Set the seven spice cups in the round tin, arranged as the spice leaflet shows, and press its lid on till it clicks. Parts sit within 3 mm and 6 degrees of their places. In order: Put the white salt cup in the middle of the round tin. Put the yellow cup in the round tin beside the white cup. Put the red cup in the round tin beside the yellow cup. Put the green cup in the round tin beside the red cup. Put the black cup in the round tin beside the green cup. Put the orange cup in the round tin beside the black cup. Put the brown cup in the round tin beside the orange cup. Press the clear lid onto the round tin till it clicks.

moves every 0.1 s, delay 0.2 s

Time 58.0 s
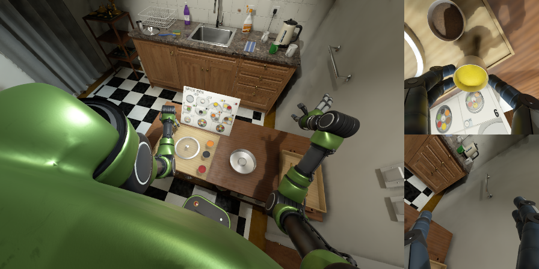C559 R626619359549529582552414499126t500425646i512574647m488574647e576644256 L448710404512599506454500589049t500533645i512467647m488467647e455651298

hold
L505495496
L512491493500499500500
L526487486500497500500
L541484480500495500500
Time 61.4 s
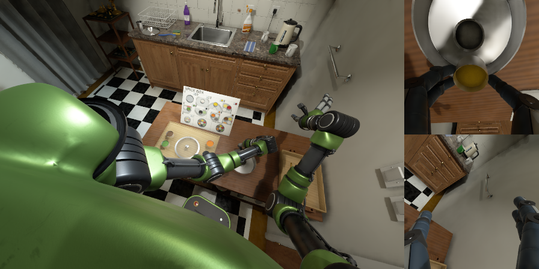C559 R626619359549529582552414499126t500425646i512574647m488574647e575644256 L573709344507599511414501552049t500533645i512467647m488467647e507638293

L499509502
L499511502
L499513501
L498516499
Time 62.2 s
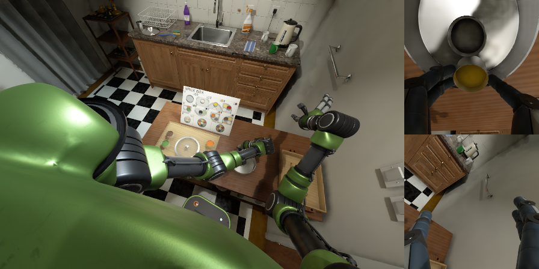C559 R626619359549529582552414499126t500425646i512574647m488574647e575644256 L573718344507599510414501552049t500533645i512467647m488467647e510636294

hold
hold
hold
hold
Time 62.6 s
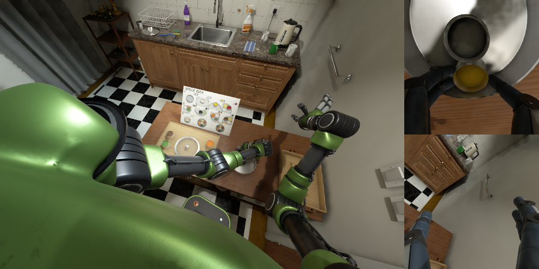C559 R626619359549529582552414499126t500425646i512574647m488574647e575644256 L574722344507599510414501552049t500533645i512467647m488467647e512634295

hold
L498499500
L497499500
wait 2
L498499500
hold
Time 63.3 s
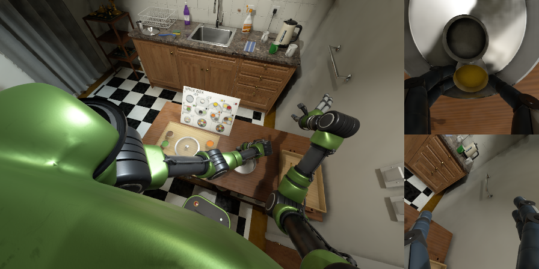C559 R626619359549529582552414499126t500425646i512574647m488574647e575644256 L573722344507599510414501551049t500533645i512467647m488467647e511634295

hold
Lt500496499i500504499m500504499
Lt500501500i500501500m500501500
Lt500501500i500498500m500498500
Lt500502500i500497500m500497500
hold
hold
Lt500501500
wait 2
L499494500
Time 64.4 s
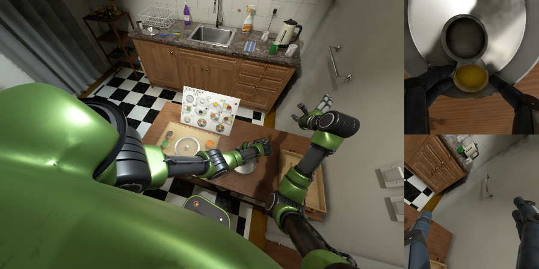C559 R626619359549529582552414499126t500425646i512574647m488574647e575644256 L573722344507599510414501552055t500537645i512464646m488464647e511634295

L499486500
L497474499
L493465497500501500500t500504500i500497500m500496500
L477468491500504500500
L459476485500507500500i500497500m500497500
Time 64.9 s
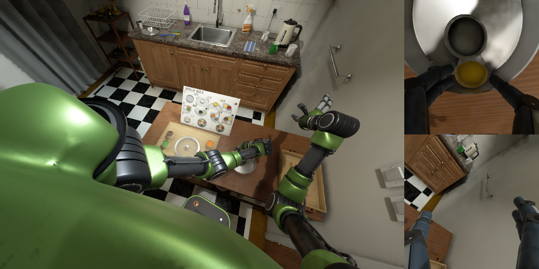C559 R626619359549529582552414499126t500425646i512574647m488574647e575644256 L573717344507599510414501552056t500537645i512464646m488464647e508637294

L443488480500510500500
L436494477501512500500
L433498476501513500500
L433499476501513501500
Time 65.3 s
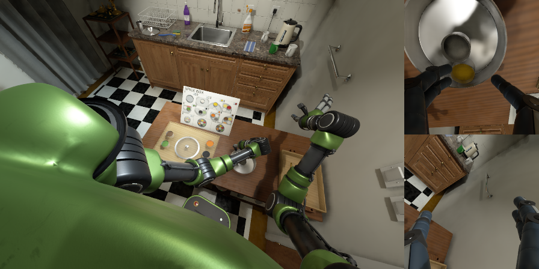C559 R626619359549529582552414499126t500425646i512574647m488574647e575644256 L561709340508599510419501558062t500540645i512461646m488461646e489648286

L433500476500513501500
L433500476500513501500
L433501476500513500500
L433501476501513500500
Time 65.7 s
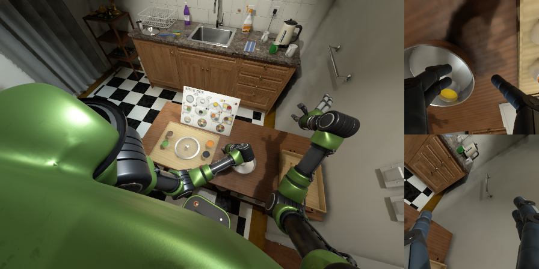C559 R626619359549529582552414499126t500425646i512574647m488574647e576644256 L540709332509599509428501569062t500540645i512461646m488461646e467655275

L434503476501513500500
L435505476501512500500
L439508477501511500500
L445508479500510500500
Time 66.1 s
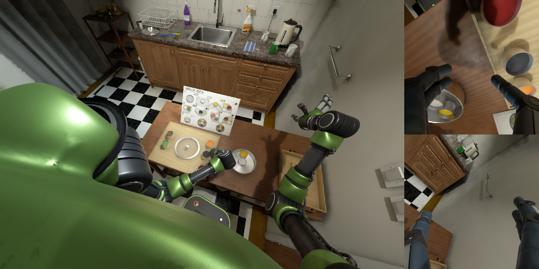C559 R626619359549529582552414499126t500425646i512574647m488574647e576644256 L519710325511599508439500579062t500540645i512461646m488461646e445655263

L458507484500509500500
L471505489500506500500
L484503493
hold
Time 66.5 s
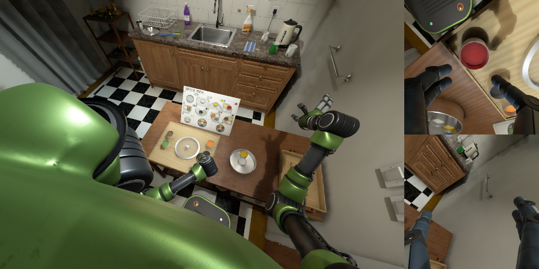C559 R626619359549529582552414499126t500425646i512574647m488574647e576644256 L502712319512599507449500586062t500540645i512461646m488461646e431650253

hold
L499500499
hold
hold
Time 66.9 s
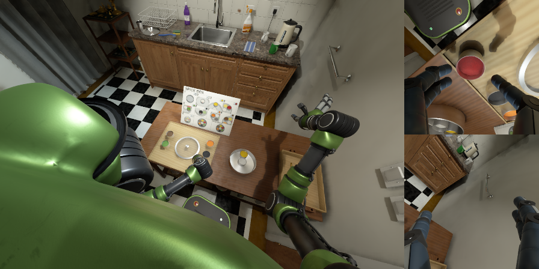C559 R626619359549529582552414499126t500425646i512574647m488574647e576644256 L499713317512599507450500587062t500540645i512461646m488461646e429649252

hold
hold
L500500499
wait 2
L500503499
L500507498
L500514498
L500519498
L500519498
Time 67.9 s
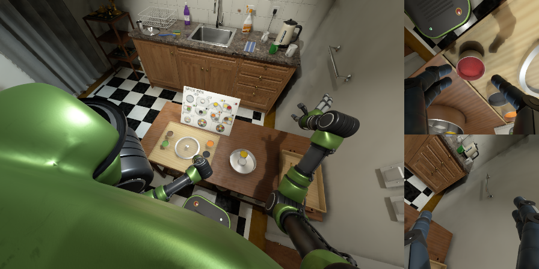C559 R626619359549529582552414499126t500425646i512574647m488574647e576644256 L499715317512599507450500587062t500540645i512461646m488461646e429649252

L500515499
hold
L499504499
hold
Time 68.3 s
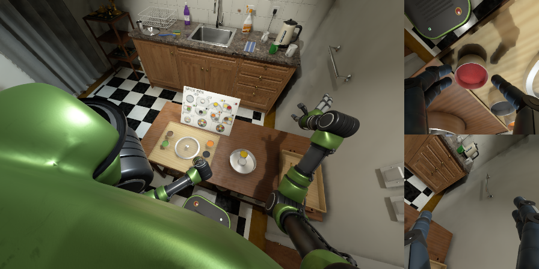C559 R626619359549529582552414499126t500425646i512574647m488574647e576644256 L499721317512599507450500587062t500540645i512461646m488461646e430650253

Lt500496500i500504500m500504500
Lt500489500i500511500m500511500
Lt500496500i500503500m500503500
Lt500498500i500502500m500502500
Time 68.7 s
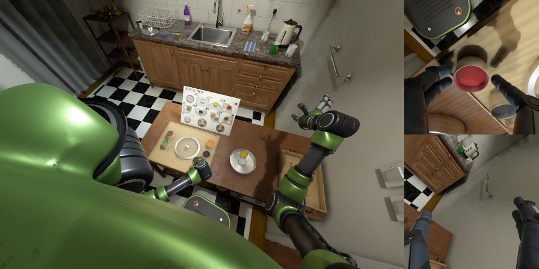C559 R626619359549529582552414499126t500425646i512574647m488574647e576644256 L499721317512599507450500587059t500539645i512463646m488462647e429650253

Lt500499500i500501500m500502500
Lt500494499i500505499m500505499
Lt500491499i500507499m500507499
Lt500491499i500507499m500508499
hold
Li500507499
hold
L500496499t500491498
L500492499
L500484499
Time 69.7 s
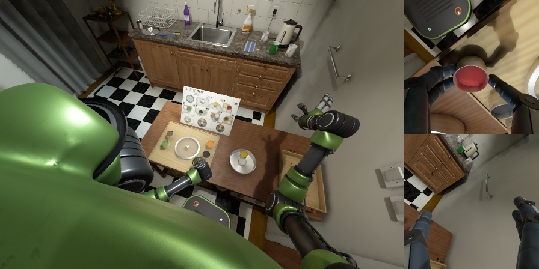C559 R626619359549529582552414499126t500425646i512574647m488574647e576644256 L499721317512599507450500587049t500533645i512468646m488467647e429650253

L499475499
L499472499
L499474499
L499482499
